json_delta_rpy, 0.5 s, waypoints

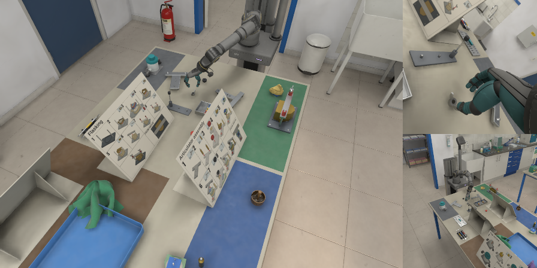R 644 -148 75, 0 0 -100, 39 -92 0, 35, tips 13 15 104, 17 63 105, 3 64 105. Base. Camera 1676 360 1032, -58 -26 -77, -40 92 -1

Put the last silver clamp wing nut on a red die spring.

{"arm": {"position": {"x": -3.4, "y": -1.3, "z": -62.8}, "rotation": {"roll": 0.0, "pitch": 0.0, "yaw": 1.0}, "grip": 0.45, "thumb": {"thumb_x": -0.2, "thumb_y": -0.6, "thumb_z": 0.1}, "index": {"index_x": 0.0, "index_y": 0.2, "index_z": 0.0}, "middle": {"middle_x": 0.0, "middle_y": 0.2, "middle_z": 0.1}}}
